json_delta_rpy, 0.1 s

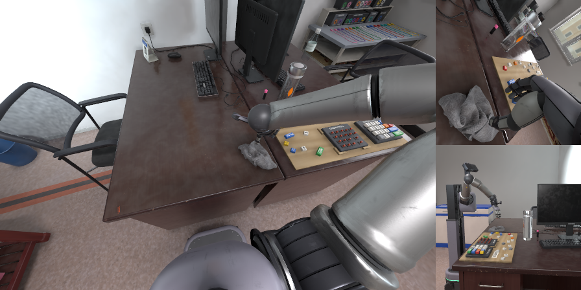R 417 -263 132, 0 0 -100, 51 -86 0, 51, tips 13 7 104, 17 72 106, 3 68 105, -11 70 102. Base. Camera 121 -18 572, 56 -13 -82, -22 -97 0

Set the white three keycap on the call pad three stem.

{"arm": {"grip": 0.70, "thumb": {"thumb_x": 0.0, "thumb_y": -5.3, "thumb_z": -0.8}, "index": {"index_x": -1.2, "index_y": 4.7, "index_z": -1.2}, "middle": {"middle_x": 1.0, "middle_y": -9.3, "middle_z": -13.8}, "ring": {"ring_x": 0.6, "ring_y": -12.5, "ring_z": -16.4}}}
